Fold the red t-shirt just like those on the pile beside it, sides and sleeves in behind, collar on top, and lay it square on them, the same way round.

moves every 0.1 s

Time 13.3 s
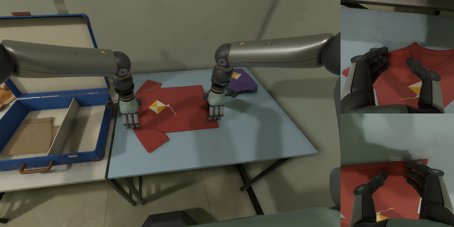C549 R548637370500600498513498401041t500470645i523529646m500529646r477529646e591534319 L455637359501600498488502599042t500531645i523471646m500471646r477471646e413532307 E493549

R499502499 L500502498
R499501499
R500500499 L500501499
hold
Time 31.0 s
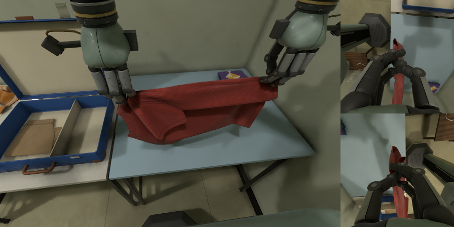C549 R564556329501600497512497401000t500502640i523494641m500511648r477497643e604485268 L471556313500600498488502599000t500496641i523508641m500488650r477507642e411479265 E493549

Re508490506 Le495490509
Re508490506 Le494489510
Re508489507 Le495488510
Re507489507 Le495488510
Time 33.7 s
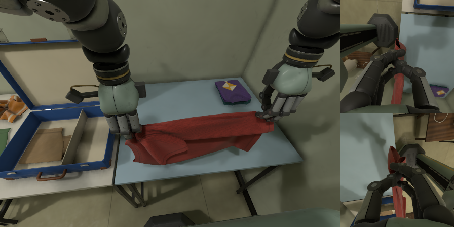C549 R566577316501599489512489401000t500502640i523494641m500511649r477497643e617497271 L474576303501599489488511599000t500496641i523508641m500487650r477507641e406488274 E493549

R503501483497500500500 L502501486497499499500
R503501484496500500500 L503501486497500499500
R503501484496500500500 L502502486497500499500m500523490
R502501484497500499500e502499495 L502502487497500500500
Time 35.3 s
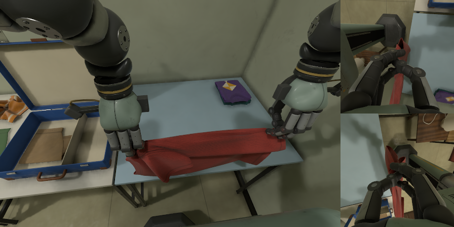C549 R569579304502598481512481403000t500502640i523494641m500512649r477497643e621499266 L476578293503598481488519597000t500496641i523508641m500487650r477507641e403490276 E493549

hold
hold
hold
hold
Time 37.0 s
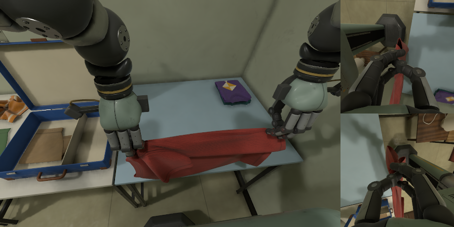C549 R569579304502598481512481403000t500502640i523494641m500512649r477497643e621499266 L476578293503598481488519597000t500496641i523508641m500487650r477507641e403490276 E493549

hold
hold
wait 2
R499500499 L499501498
R499505498 L499506498
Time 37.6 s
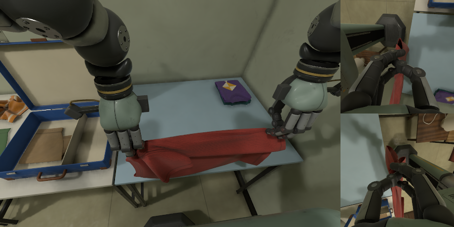C549 R569579305502598481512481403000t500502640i523494641m500512649r477497643e621499266 L476578293503598481488519597000t500496641i523508641m500487650r477507641e403490276 E493549

R500512498 L499512498
R500515498499500500500e504510510 L500515497499500500500
R499516498e505513512 L500516497
R499517498e504512511 L499517498
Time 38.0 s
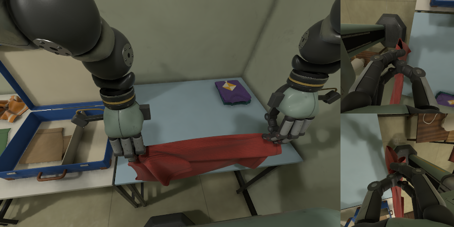C549 R569585304502598479512479403000t500502640i523494641m500512649r477497643e623504270 L476585292502598480488520597000t500496641i523508641m500487650r477507641e404493280 E493549

R499517497e503510508 L499518498499500499500
R499517497499500500500 L499518497
R500518497 L499518497
R500518498e502511511 L499518498500500500500e504506508
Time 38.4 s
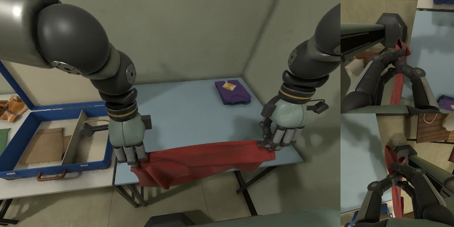C549 R569593304502598478512478403000t500502640i523494641m500512649r477497643e624508273 L476593292503598479488521597000t500496641i523508641m500487650r477507641e404497284 E493549

R499518498499499499500e503515514 L499518498499500500500
R499517498e501513513 L500518498
R499518499e500508509 L499518499499500500500
R499517499500501500500e500505507 L498517499
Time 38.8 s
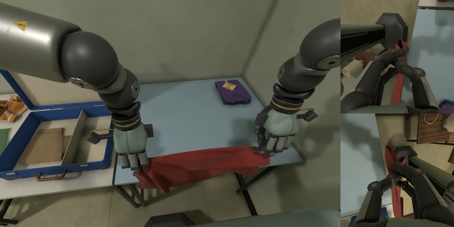C549 R569602303503597477513477404000t500502640i523494641m500512649r477497643e625513277 L476602292503597477488523597000t500496641i523508641m500487650r477507641e406501288 E493549

R499516498499501500500 L499516499
R499515499499500500500 L499516499499500500500
R500515501 L499516500
R499514505 L499514505
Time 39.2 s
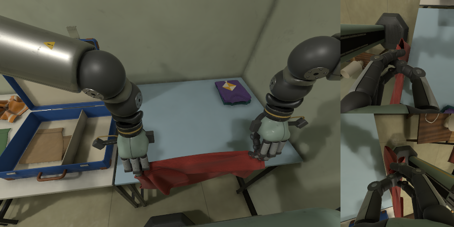C549 R569609304503597476512475404000t500502640i523494641m500512649r477497643e625516281 L476609292503597476488524596000t500496640i523508641m500487650r477507641e407505292 E493549

R498514510 L498513510
R497513516 L497513516
R497512520 L496513520
R497511522 L496512521
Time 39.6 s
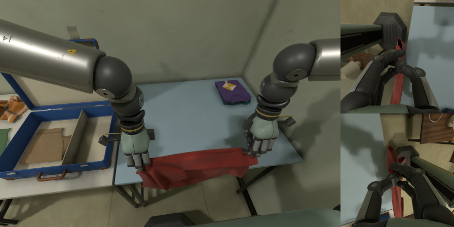C549 R568616311503597475512475404000t500502640i523494641m500512649r477497643e621516287 L475616299503597476488524596000t500496640i523508641m500487650r477507641e409509296 E493549

R497510522e490507518 L496510522
R497509521e490508517 L496509521
R497508520 L497509520e506504505
R497507519 L497508519e507504505
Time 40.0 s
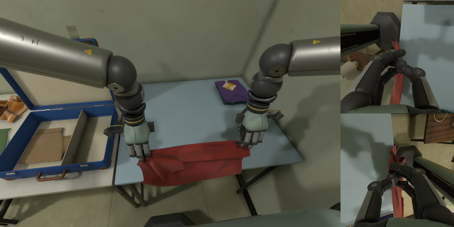C549 R567620320503597475512475404000t500502640i523494641m500512649r477497643e616518294 L474620309503597476488524596000t500496640i523508641m500487650r477507642e411512298 E493549

R497507518 L496507518e506505505
R497507518 L497507518e507506506
R497506518e490507514 L497507518e507506506
R497506518e492512514 L497507518e507506505
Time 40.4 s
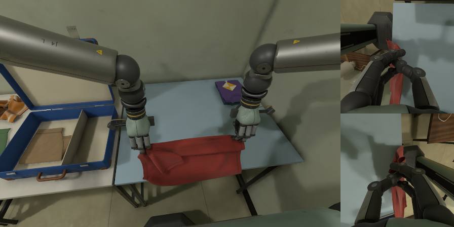C549 R566624329503597475512475404000t500502640i523494641m500512649r477497643e612520300 L473623318503597476488524596000t500496640i523508641m500487650r477507642e414514301 E493549

R498506518e490510514 L497506517e507506505
R497505518t500513492 L497505517e508505505
R497504517 L497505517
R497504516 L497505516
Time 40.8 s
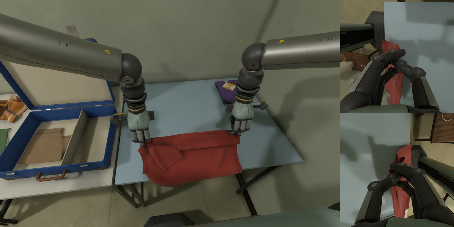C549 R565627337503597475512475404000t500503640i523494641m500512649r477497643e607522305 L472626326503597476488524596000t500496640i523508641m500487650r477507642e417516302 E493549

R497503516 L497504516
R498503515 L497503516
R498502515 L497503515
R498502514 L497503514
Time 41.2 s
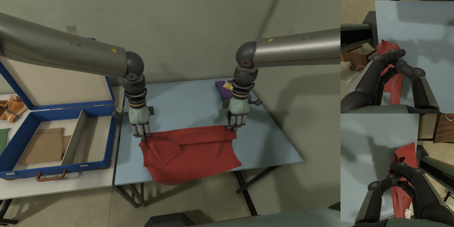C549 R564628345503597475512475404000t500503640i523494641m500512649r477497643e603524309 L471628333503597476488524596000t500496640i523508641m500487650r477507642e421518304 E493549

R497501514 L497502513
R497501512 L497501512e504510505
R498501510501500499500 L498501511e503511505
R499500506 L498500506
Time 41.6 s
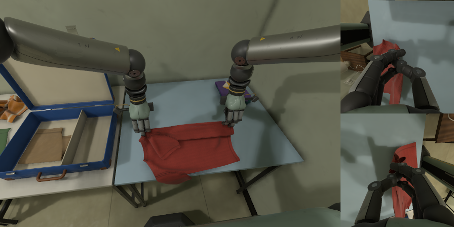C549 R563629351503597476512475404000t500503640i523494641m500512649r477497643e598524312 L470629339503597476488524596000t500496640i523508641m500487650r477507642e422521306 E493549

hold
hold
hold
hold
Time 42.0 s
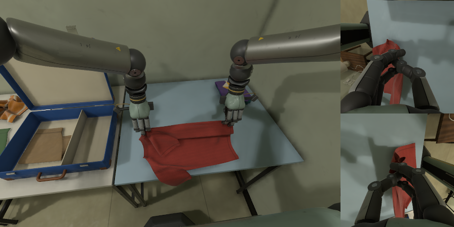C549 R563629351503597476512476404000t500503640i523494641m500512649r477497643e598525312 L470629340503597476488524596000t500496640i523508641m500487650r477507642e423521306 E493549

hold
L499500499
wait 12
R499499498 L498500497 B501500500
R498499496 L497500496 B502499500
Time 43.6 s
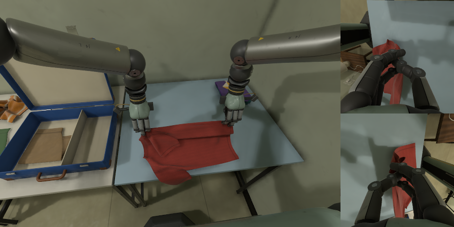C549 R563630351503597476512476404000t500503640i523494641m500512649r477497643e598525312 L470629339503597476488524596000t500496640i523508641m500487650r477507642e422522306 E493549

R497499495 L497499495 B504497500
R497499493 L497499493 B506496500
R497499492 L497499492 B507496500
R496499490 L495499490 B508495500
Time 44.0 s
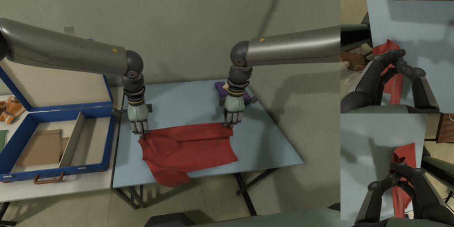C549 R562630348503597476512476404000t500503640i523494641m500512649r477497643e599524311 L469629337503597476488524596000t500496640i523508641m500487650r477507642e420521305 E493549

R494498489 L494499488 B510494500
R494498487 L494499487 B511494500
R495499487 L494499487 B511494500
R494499486 L493499486 B512493500
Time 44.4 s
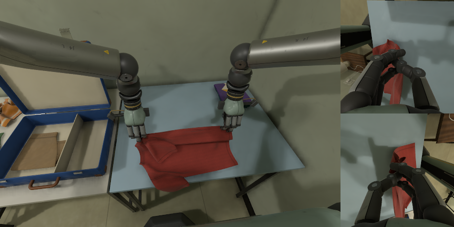C549 R560629343503597476512476404000t500503640i523494641m500512649r477497643e601524309 L466629331503597476488524596000t500496640i523508641m500487650r477507642e415520303 E493549

R493499484 L493499485 B513492500
R493499484 L494499484 B514492500
R493500485e501498499 L494500484 B514492500
R493499485e500498499 L493500485 B514491500
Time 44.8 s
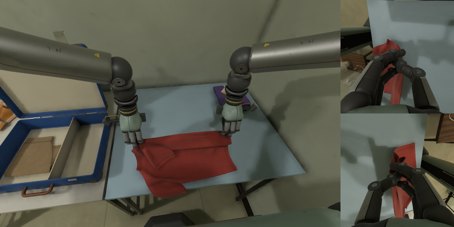C549 R557630337503597476512476404000t500503640i523494641m500512649r477497643e603524308 L464629325503597476488524596000t500496640i523508641m500487650r477507642e410520301 E493549

R493499485e501500499 L492499485 B513492500
R494499485e502501499 L493498485 B513492500
R493498485e501500500 L494499485 B512493500
R493499486 L494500486 B512493500
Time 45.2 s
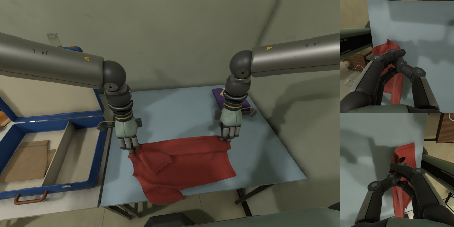C549 R554630331503597476512476404000t500503640i523494641m500512649r477497643e604524307 L461629319503597476488524596000t500496640i523508641m500487650r477507642e405519299 E493549

R495500488 L494500488 B511494500
R495499489 L494499489 B510494500
R496499490 L495499490 B509495500
R497498491 L496499490 B507495500
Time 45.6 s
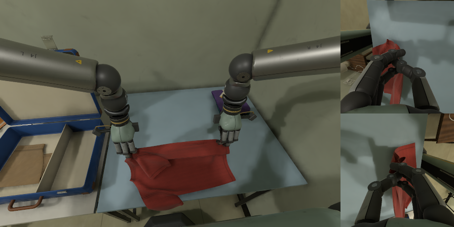C549 R552630326503597476512476404000t500503640i523494641m500512649r477497643e605524307 L459630315503597476488524596000t500496640i523508641m500487650r477507642e402519297 E493549

R497499492 L497499492 B506496500
R497499494 L498499494 B504497500
R498499496 L498499497 B503499500
hold
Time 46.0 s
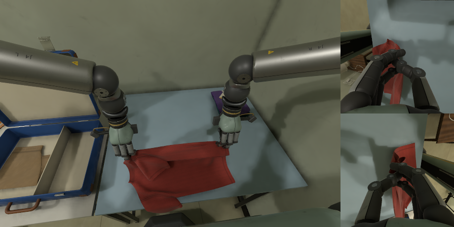C549 R551630324503597476512476404000t500503640i523494641m500512649r477497643e605524307 L458629313503597476488524596000t500496640i523508641m500487650r477507642e401519297 E493549

hold
hold
hold
hold
hold
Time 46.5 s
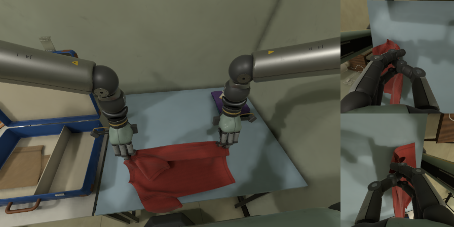C549 R551630325503597476512476404000t500503640i523494641m500512649r477497643e605524307 L458629313503597476488524596000t500496640i523508641m500487650r477507642e401519297 E493549

hold
R499501504501500500500 L499501504
R499504509 L498504509501500500500
R498505512501500500500 L498506512502500500500
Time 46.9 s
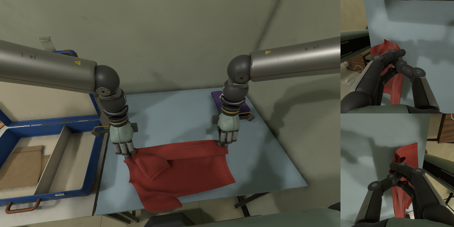C549 R551631328503597477512477404000t500503640i523494641m500512649r477497643e605525308 L458631316503597477488523597000t500496640i523508641m500487650r477507642e402520298 E493549

R498506513502500500500 L498506513502500500500
R498506514 L498505514502500500500
R498506514502500500500 L498506514502500500500
R498507515503500501500 L497507515502500501500
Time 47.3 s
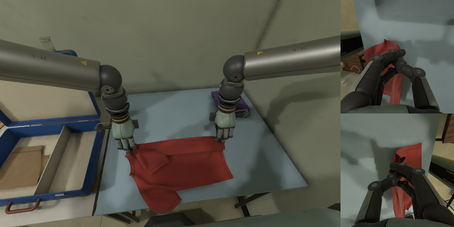C549 R550634334503598479512479403000t500503640i523494641m500512649r477497643e602527311 L457634323503598479488521597000t500496641i523508641m500487650r477507642e403522299 E493549

R498507517e497513507 L497508517502500501500e505510506
R499508518502500500500e495514508 L498508518503500500500e502515506
R498509517502500500500 L497508517503500500500e502513506
R497508518503500500500 L497508518
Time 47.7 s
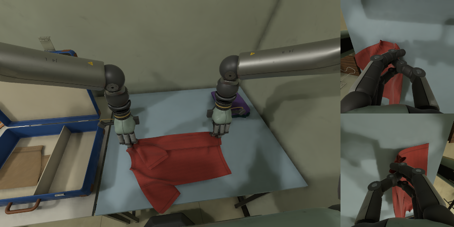C549 R549638342502598482513482402000t500503640i523494641m500512649r477497643e599531313 L456638331502598483488518598000t500496641i523508641m500487650r477507642e405526302 E493549

R498508518503501500500 L497509518502500500500
R498509519502500500500 L497509518503500500500
R498508519502500500500 L498509518e506513506
R497508518e489512508 L497509519e506517507
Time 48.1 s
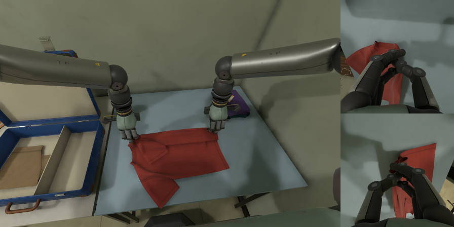C549 R548642351502599485512485402000t500503640i523494641m500512649r477497643e595533317 L455642340502599485488515598000t500496641i523508641m500487650r477507642e407530304 E493549

R497508519e489516509 L497509518e510517508
R498509519 L497509518
R498509517 L497509517
R498508517 L497508517
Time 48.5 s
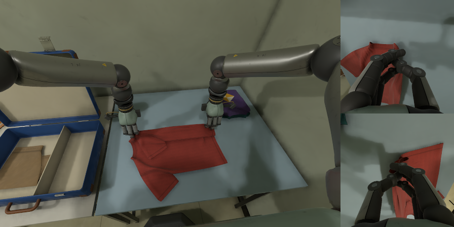C549 R547647359502599485512485402000t500503640i523494641m500512649r477497643e590539320 L454646348502599485488515598000t500496641i523508641m500487650r477507642e411536307 E493549

R498508516 L498508517
R498507516 L498507516e511516506
R498507515 L498507514e512518506
R497506514r500496499 L497507513i500501500
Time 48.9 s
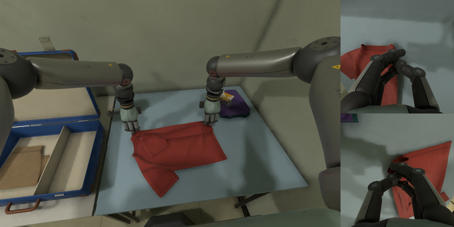C549 R546650367502599485512485402000t500503640i523494641m500512649r477497642e583542323 L453650355502599485488515598000t500496640i523508641m500487650r477508641e416542309 E493549

R498506513501500500500 L498507513501500501500
R499506511 L498506512
R499504510t500513492i500499499m500480491r500496498 L499504509
R499502505 L499502505t500486491
